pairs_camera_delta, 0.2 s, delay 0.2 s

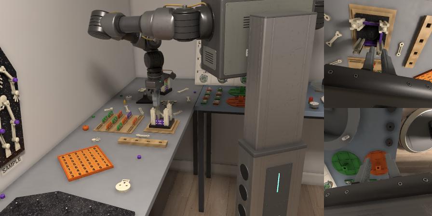R 573 -203 1706, 4 93 37, -4 37 -93, 34. L -26 -24 1482, 5 93 37, -37 36 -86, 16. Base. Camera 655, -5 -93 -37

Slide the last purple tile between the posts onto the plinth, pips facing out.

R: position x=+0 y=+0 z=+0 | L: position x=-76 y=-12 z=+69 rotation rx=+2.1 ry=+38.3 rz=+15.3 | base forward=+0 left=+0 turn_left=+0.0
